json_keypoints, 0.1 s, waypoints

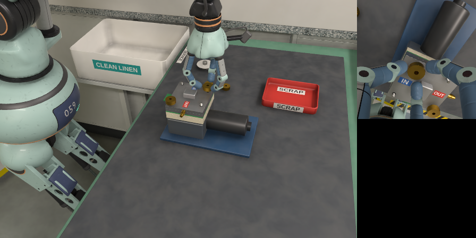R 490 -17 143, 1 0 -100, -18 -98 0, 30, tips 0 -23 146, 20 11 146, -20 12 146. Base. Camera 595 -674 603, -21 73 -66, 97 23 -6
{"arm": {"points": [488.9, -17.0, 263.3, 494.2, 8.1, 143.5, 485.2, -41.2, 143.2], "thumb": [0.0, -23.1, 146.4], "index": [20.2, 11.3, 146.0], "middle": [-19.6, 11.7, 146.0]}, "base": [0.0, 0.0, 0.000]}

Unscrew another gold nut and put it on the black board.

{"arm": {"points": [489.0, -16.4, 256.5, 503.1, 4.4, 136.6, 476.4, -37.3, 136.4], "thumb": [0.0, -22.6, 146.4], "index": [20.0, 11.4, 145.9], "middle": [-18.8, 10.9, 146.1]}, "base": [-0.5, -0.2, 0.000]}
